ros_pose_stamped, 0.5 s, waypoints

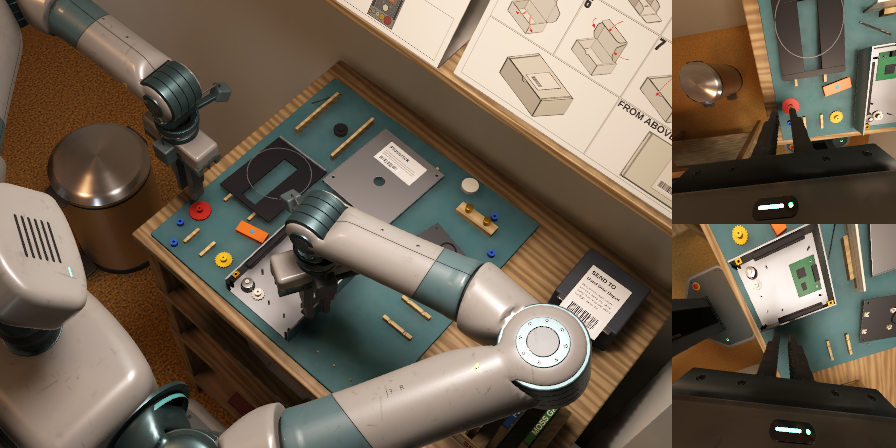R 405 -131 102, 0 0 -100, 87 -49 0, 16. L 434 192 76, 0 1 -100, 0 -100 -1, 21. Base. Camera -27 -509 1331, 40 32 -86, 67 -74 3
right_pose: {position: {x: 0.4052, y: -0.1309, z: 0.1022}, orientation: {x: -0.863, y: -0.505, z: -0.002, w: 0.001}}
right_gripper: {position: 0.0162}
left_pose: {position: {x: 0.4344, y: 0.1921, z: 0.0759}, orientation: {x: -1.000, y: 0.001, z: 0.001, w: 0.003}}
left_gripper: {position: 0.0207}
base: {forward: 0.0000, left: 0.0000, turn_left: 0.000}

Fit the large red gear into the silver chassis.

right_pose: {position: {x: 0.4272, y: -0.2454, z: 0.1522}, orientation: {x: -0.987, y: -0.163, z: -0.001, w: 0.002}}
left_pose: {position: {x: 0.4335, y: 0.1751, z: 0.0419}, orientation: {x: -1.000, y: 0.000, z: 0.003, w: -0.002}}
base: {forward: 0.0000, left: 0.0000, turn_left: -0.001}
